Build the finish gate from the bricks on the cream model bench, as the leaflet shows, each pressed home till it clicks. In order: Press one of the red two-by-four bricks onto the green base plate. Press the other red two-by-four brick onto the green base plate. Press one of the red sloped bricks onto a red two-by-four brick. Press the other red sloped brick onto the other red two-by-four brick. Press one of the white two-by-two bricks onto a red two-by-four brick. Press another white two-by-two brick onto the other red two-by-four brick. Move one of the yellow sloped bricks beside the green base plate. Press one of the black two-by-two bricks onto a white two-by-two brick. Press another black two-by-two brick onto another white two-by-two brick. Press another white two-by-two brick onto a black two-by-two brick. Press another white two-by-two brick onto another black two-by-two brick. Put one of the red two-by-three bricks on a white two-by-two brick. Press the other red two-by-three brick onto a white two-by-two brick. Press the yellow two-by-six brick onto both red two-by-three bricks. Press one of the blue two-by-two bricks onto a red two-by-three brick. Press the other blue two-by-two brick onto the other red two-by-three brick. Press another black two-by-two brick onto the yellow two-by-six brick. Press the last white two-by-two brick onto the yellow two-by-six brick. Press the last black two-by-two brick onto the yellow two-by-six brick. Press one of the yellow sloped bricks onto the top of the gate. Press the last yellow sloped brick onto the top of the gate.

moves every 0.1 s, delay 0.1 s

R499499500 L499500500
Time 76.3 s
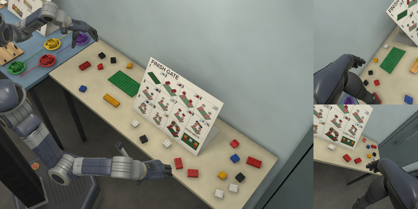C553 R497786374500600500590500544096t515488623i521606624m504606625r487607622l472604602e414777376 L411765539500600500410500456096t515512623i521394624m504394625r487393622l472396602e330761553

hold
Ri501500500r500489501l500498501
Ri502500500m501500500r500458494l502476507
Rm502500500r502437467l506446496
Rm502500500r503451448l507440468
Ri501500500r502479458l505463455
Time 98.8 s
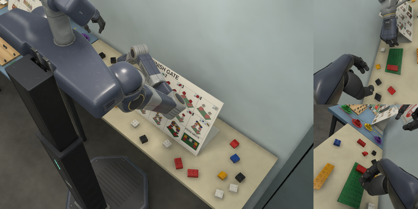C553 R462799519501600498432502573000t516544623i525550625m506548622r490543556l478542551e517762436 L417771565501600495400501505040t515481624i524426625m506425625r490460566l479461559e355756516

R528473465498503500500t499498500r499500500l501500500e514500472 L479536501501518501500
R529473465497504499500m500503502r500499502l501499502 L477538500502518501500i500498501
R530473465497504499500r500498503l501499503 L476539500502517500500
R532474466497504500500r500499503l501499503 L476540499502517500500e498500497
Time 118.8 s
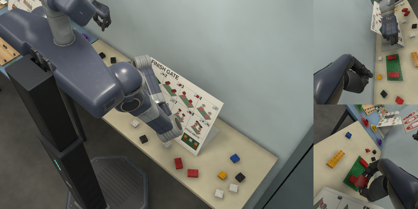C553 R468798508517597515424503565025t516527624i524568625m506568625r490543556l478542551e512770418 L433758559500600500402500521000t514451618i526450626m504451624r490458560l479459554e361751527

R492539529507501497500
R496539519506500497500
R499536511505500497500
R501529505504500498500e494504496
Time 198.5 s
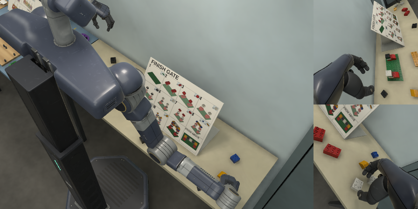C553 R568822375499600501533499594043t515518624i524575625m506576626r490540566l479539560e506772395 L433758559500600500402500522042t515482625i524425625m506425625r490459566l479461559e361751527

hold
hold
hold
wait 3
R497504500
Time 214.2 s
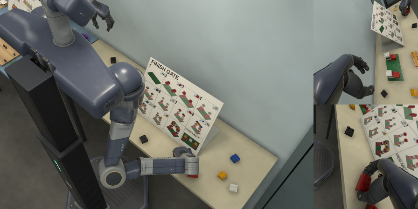C553 R525831411500600500483500599044t515517624i524576625m506576625r490541565l479539559e461765369 L432758559500600500402500522042t515482625i524425625m506425625r490459566l479461559e361751527

R499487499t502532491i499485497m500485495
R498483501t502533491i498482497m500483495r500500497l501501498
R493486509500498500500i498482496r500500497l501501498
R486491519500495500500m499483495l501501498
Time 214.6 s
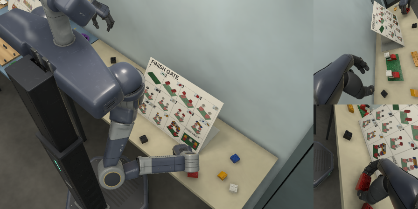C553 R523825412500600500482500598042t515518624i524574625m507575625r490541561l479540555e460764368 L432758559500600500402500522042t515482625i524425625m506425625r490459566l479461559e361751527

R479492529499494500500t503533490i498484496m499484495r500501497l500500498
R474490536499494500500
R471489540499493500500r500501497l500500498e499497496
R470489541500493501500
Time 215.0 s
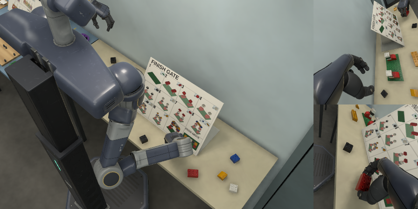C553 R514822425501600498474502597041t515518624i523574625m506575625r490541558l479540553e458764367 L432758559500600500402500522042t515482625i524425625m506425625r490459566l479461559e361751527

R470489541500493501500
R470489541500493500500r500501499l500501499
R471489542500493500500
R471488542499493501500
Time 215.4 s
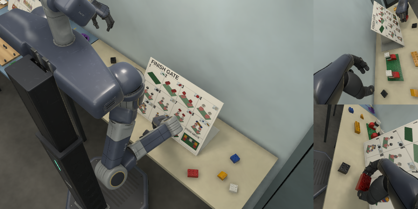C553 R499817446500600497462503592041t515518624i523574625m506575625r490542556l478541552e462765368 L432758559500600500402500522042t515482625i524425625m506425625r490459566l479461559e361751527

R471488542499492501500
R472488542500492500500
R472487542500491500500
R472487542499491500500
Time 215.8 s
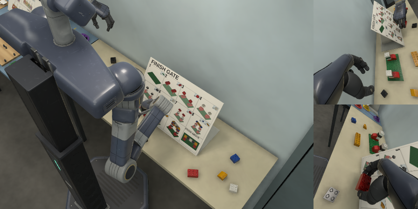C553 R488812463500600496452504588041t515518624i523574625m506575625r490543556l478542551e468771376 L432758559500600500402500522042t515482625i524425625m506425625r490459566l479461559e361751527

R473487543499490500500
R475486543499490500500
R476485543500489500500
R477484544500489500500
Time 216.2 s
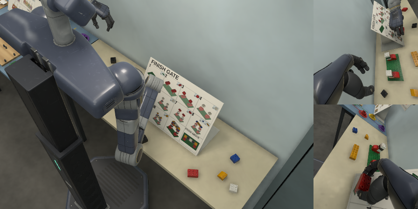C553 R476806483502600494439506579041t515518624i523574625m506575625r490543556l478542551e474778395 L432758559500600500402500522042t515482625i524425625m506425625r490459566l479461559e361751527

R478486545501492500500
R479490545502495501500
R479495545502496501500
R479498546503496501500
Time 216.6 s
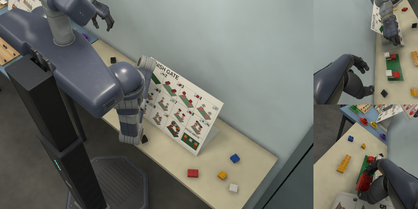C553 R465801506502600495430505571041t515518624i523574625m506575625r490543556l478542551e474779423 L432758559500600500402500522042t515482625i524425625m506425625r490459566l479461559e361751527

R479501546503497501500
R479504546502497501500e493488538
R480506546502497500500e492486538
R480508545503497500500e493484536
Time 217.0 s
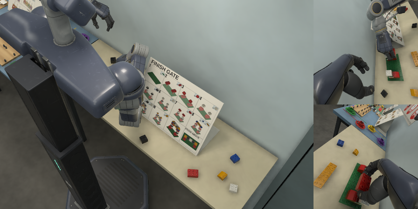C553 R456803527501600497426503567041t515518624i523574625m506575625r490543556l478542551e472773441 L432758559500600500402500522042t515482625i524425625m506425625r490459566l479461559e361751527

R482510542503498501500
R484510536502498501500
R488508527502498501500
R492506519
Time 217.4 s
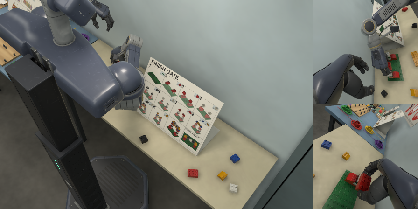C553 R448807544501600498423501564041t515518624i523574625m506575625r490543556l478542551e470765454 L432758559500600500402500522042t515482625i524425625m506425625r490459566l479461559e361751527

R496504509502500500500
hold
hold
hold
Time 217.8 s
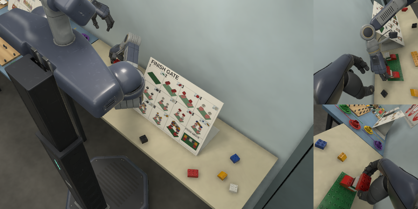C553 R447808547501600500423501564041t515518624i523574625m506575625r490543556l478542551e470764456 L432758559500600500402500522042t515482625i524425625m506425625r490459566l479461559e361751527

hold
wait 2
R501499499
hold
hold
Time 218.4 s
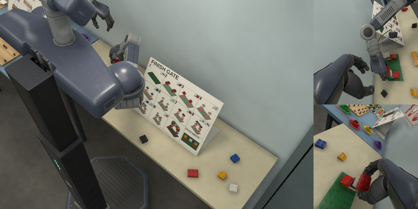C553 R448808547501600500423500564041t515518624i523574625m506575625r490543556l478542551e470764456 L432758559500600500402500522042t515482625i524425625m506425625r490459566l479461559e361751527

hold
R500503498500500501500
R499505497501501501500
R499504496501501501500
R498501496
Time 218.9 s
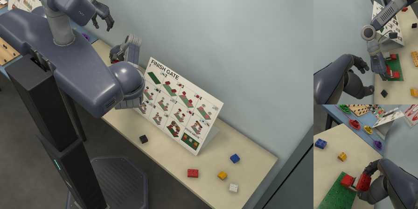C553 R447810546500600501424499565041t515518624i523574625m506575625r490543556l478542551e470765455 L432758559500600500402500522042t515482625i524425625m506425625r490459566l479461559e361751527

R501500498
R502500499
R501500500
R498500500
